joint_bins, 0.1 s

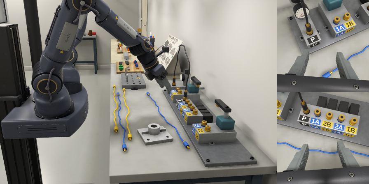R joints -9 27 7 109 -54 23 35, 540 -110 1012, 53 15 -83, 33 -94 4, 55. L joints 15 22 6 108 12 16 -55, 548 232 1004, 57 -29 -77, -48 -88 -2, 52. Torso joints 541. Base. Camera 322 -1176 1364, 9 94 -33, 100 -9 0

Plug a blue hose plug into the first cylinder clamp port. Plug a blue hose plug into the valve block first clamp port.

138 128 138 120 143 148 102 128 116 127 118 123 116 142 137 121 128 128 128 128
